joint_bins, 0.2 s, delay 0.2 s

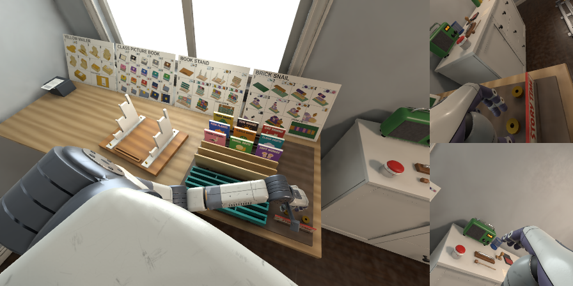R joints -28 64 30 130 36 -43 37, 501 -405 377, 53 0 -85, 85 0 53, 96, tips 15 -12 123, 21 106 124, 4 106 125, -13 107 122, -28 104 102. L joints 16 8 -49 93 13 -61 7, 455 -64 56, 0 0 -100, -73 68 0, 38, tips 14 -20 125, 24 -73 125, 6 -73 125, -10 -40 66, -21 -39 59. Torso joints 806. Base. Head 37 52. Camera 110 44 750, 49 36 -79, 60 -80 0

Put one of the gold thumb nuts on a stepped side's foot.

128 128 128 128 128 128 128 255 128 128 128 128 128 128 128 128 128 128 128 128 128 128 128 127 127 127 122 127 135 127 71 129 122 128 128 131 128 127 132 128 128 128 128 128 128 128 128 128 128 128 128 128
